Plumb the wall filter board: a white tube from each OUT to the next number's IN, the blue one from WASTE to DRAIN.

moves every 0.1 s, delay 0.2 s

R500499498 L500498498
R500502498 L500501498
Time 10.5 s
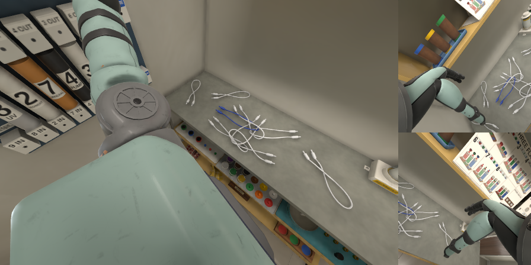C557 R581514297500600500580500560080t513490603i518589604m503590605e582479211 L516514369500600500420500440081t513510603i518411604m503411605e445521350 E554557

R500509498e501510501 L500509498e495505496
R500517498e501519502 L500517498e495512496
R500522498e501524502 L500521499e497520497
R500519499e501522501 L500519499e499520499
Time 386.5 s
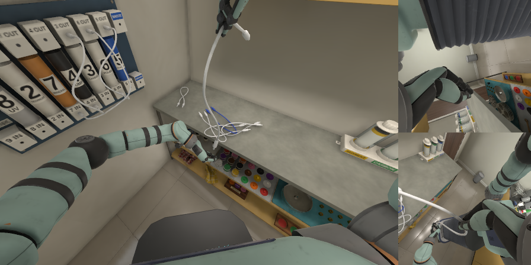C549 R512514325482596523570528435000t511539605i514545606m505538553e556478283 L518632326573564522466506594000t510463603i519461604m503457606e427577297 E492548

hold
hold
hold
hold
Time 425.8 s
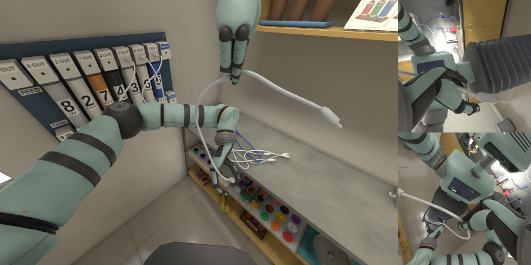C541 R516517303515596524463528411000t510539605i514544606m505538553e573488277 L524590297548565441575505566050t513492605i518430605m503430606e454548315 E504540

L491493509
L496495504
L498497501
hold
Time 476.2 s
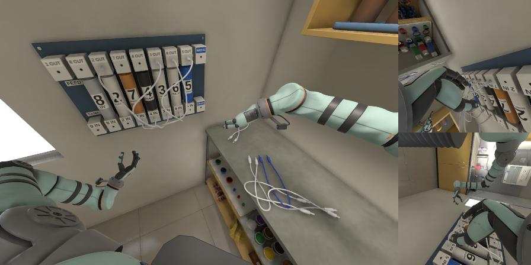C541 R530577349460566563415500447027t513512604i513567605m505537562e608542271 L418621348506422563436449442036t513485605i518436605m503436606e386573290 E520540

B509504527
B504502513
hold
hold
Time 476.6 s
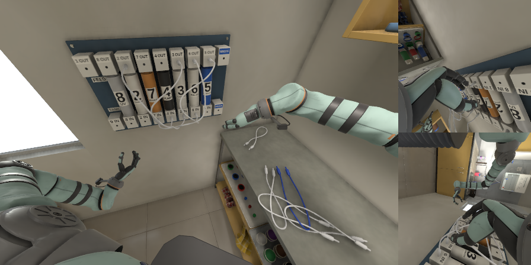C542 R531577349460566563415500447027t513512604i513567605m505537562e608542274 L418621348506422563436449443036t513485605i518436605m503436606e385573288 E520540

hold
hold
hold
hold
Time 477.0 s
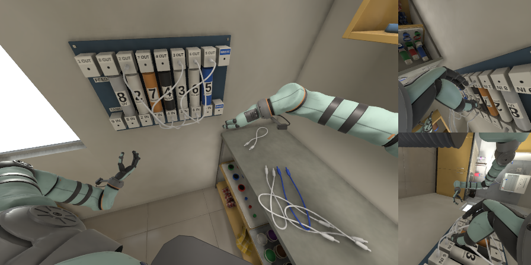C541 R530576349460566564415500447027t513512604i513567605m505537562e607543276 L418620349506422562436449442036t513485605i518436605m503436606e384573290 E520540

hold
hold
hold
R506502498500500499500
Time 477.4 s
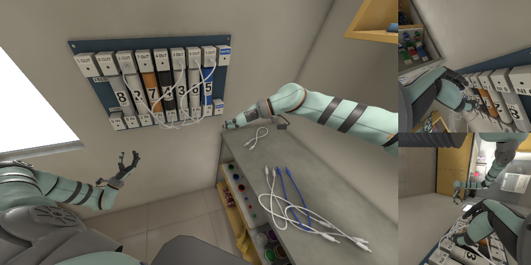C541 R530577349460566563415500447027t513512604i513567605m505537562e607543275 L418621349506422563436449442036t513485605i518436605m503436606e385573289 E520540

R521516498500498494500
R546536496498496487500e510513493
R573555489495493481500e516520487
R596570476490491477500e520521481
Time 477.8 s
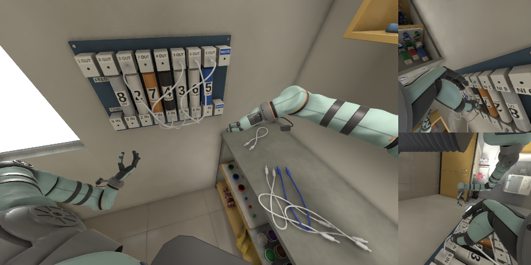C541 R537582349464569562417506445027t513512604i513567605m505537562e608543275 L418621349506422563436449442036t513485605i518436605m503436606e385573289 E520540

R611576458484490475500e522523476
R615574439478490476500e522525474
R609563425473492480500e520522472
R594547420471495485500e516519475
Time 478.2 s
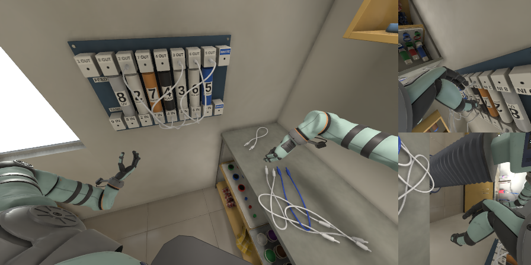C541 R581614335482588544430520432027t513512605i513567605m505537562e617553266 L418621349506422563436449442036t513485605i518436605m503436606e385573289 E520540

R572531428474498490500e511514479
R548518445480499494500e507510485
R526508467488500497500e503506492
R509502487
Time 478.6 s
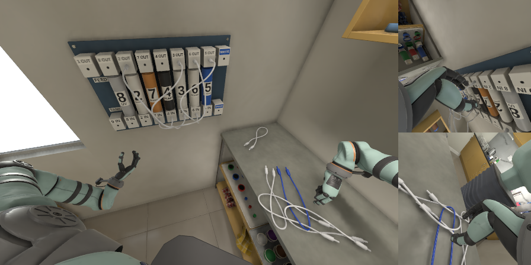C541 R618634303498600507437504422027t513512605i513567605m505537562e625561254 L418620349506422563436449442036t513485605i518436605m503436606e384573289 E520540

hold
hold
hold
R500499498
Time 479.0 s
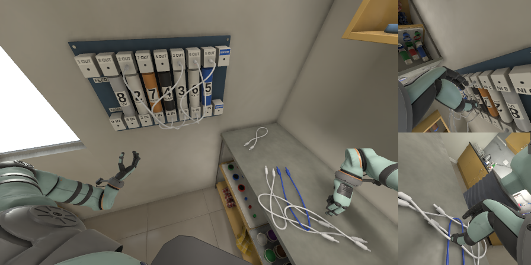C541 R623635297499600500437500422027t513512605i513567605m505537562e626563252 L418621349506422563436449442036t513485605i518436605m503436606e385573289 E520540

Rt500501500
R500503499t500507500i500494500
R500509499t500512500i500488500
R500514499t500512500i500488500
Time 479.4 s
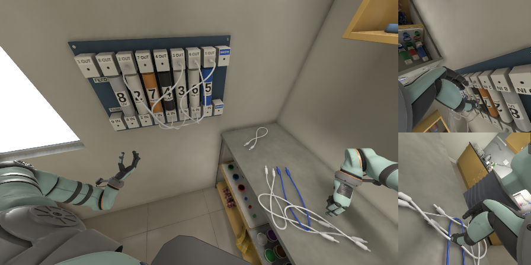C541 R623635297500600500437500422026t513513605i513566605m505537562e626563252 L418621349506422563436449442036t513485605i518436605m503436606e384573289 E520540

R500515500t500505499i500495499
R500515499500499499500t501513496i502487496m500499498
R500515499t500502500i500498500m500500501
R501514499t500506499i501493499m500499500
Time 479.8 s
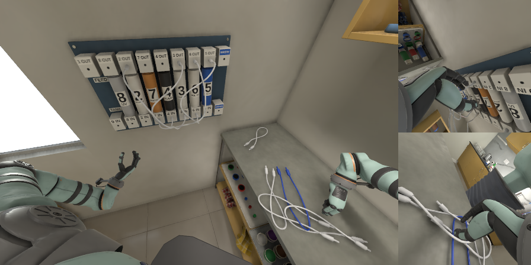C541 R623642297500600500438500422009t513524604i513555605m505537562e624567253 L418621349506422563436449442036t513485605i518436605m503436606e384573289 E520540

R500514499t501512496i502487495m500500498
R500513499t499500500i500499500m500500501
R500511500t499494502i498508502
R500510499
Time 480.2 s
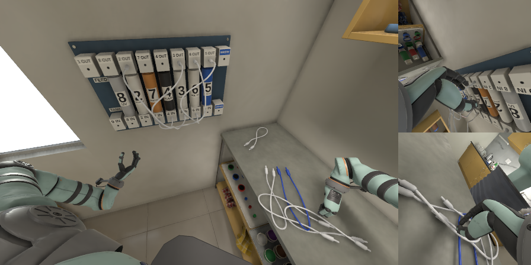C541 R623649297500600500438500421000t514534602i515543602m505536560e622571255 L418621349506422563436449442036t513485605i518436605m503436606e385573289 E520540

R500509499
R500509499
R500509499
R500509499
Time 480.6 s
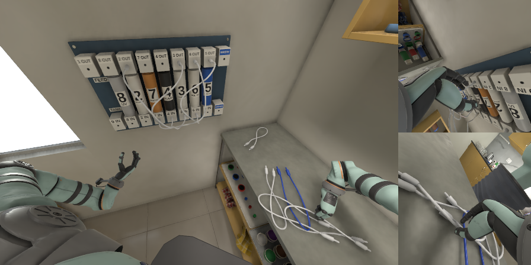C541 R623654297500600500438500422005t513526604i513553605m505537563e620574257 L418621349506422563436449442036t513485605i518436605m503436606e385573289 E520540

R500509499
R500506498
R500502498
Ri500500501
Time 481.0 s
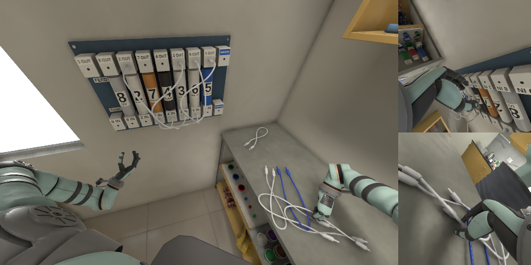C541 R623658297500600500438500421006t513526604i513553605m505537563e617578259 L418621349506422563436449442036t513485605i518436605m503436606e385573289 E520540

Rt500503500i500499501
Rt500505500i500497500
Ri500495500
Rt500505500i501495500
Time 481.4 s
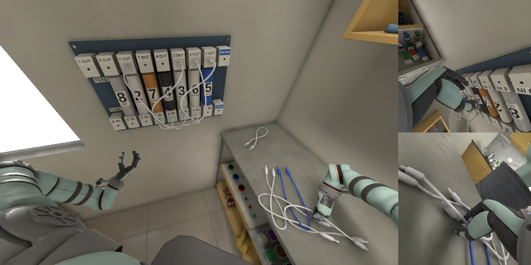C541 R623658298500600500438500422003t513528604i513552605m505537563e617578259 L418621349506422563436449442036t513485605i518436605m503436606e385573290 E520540

R501501499t500504500i501494500
Rt500504500i501493499
Rt500504500i501493499
Rt500505500i501493498
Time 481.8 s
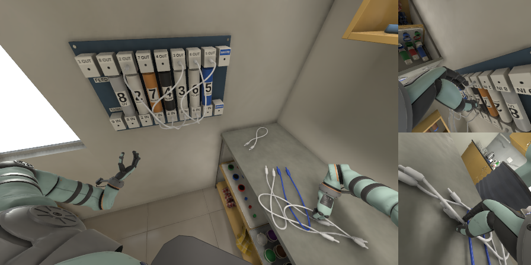C541 R623659298500600500438500422000t513533605i513549606m505537563e617578259 L418621349506422563436449442036t513485605i518436605m503436606e385573290 E520540

Rt500505500i501494499
Rt500505500i501494499
Rt500506499
Ri500496499
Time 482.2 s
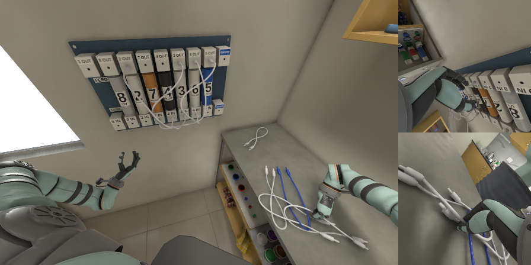C541 R623659298500600500438500422000t512536605i514545606m505537563e617578259 L418621349506422563436449442036t513485605i518436605m503436606e385573290 E520540

Rt501516495i503484494m500500498
Rt503525489i505475488m500500497
Rt503531485i506470483
Rm500500497
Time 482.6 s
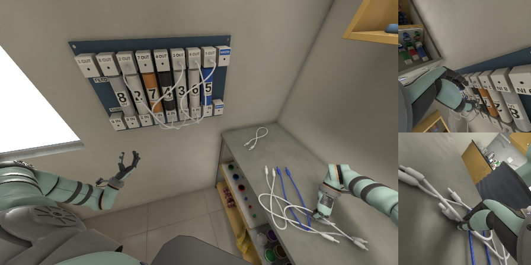C541 R623659297501600500438500422000t513537605i514544606m505537562e617578259 L418621349506422563436449442036t513485605i518436605m503436606e385573290 E520540

Rt504531485m500500497
hold
R500497499m500500497
R500492499
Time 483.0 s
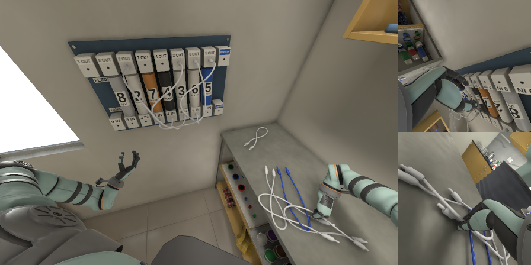C541 R623659297500600500438500421000t512536605i514543605m505537558e617578259 L418621349506422563436449442036t513485605i518436605m503436606e384573289 E520540

R499486499500499499500m500500497
R496481499498496497500
R493479500496494495500m500500498
R492480502495493494500m500500498
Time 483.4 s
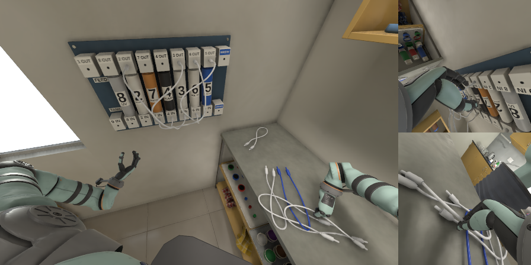C541 R623655297502600499439501420000t512536605i514543605m505537555e618576258 L418621349506422563436449442036t513485605i518436605m503436606e384573289 E520540

R492482502495493494500
R494487501497495496500
R497492500498497498500m500501499
R499496499499498499500
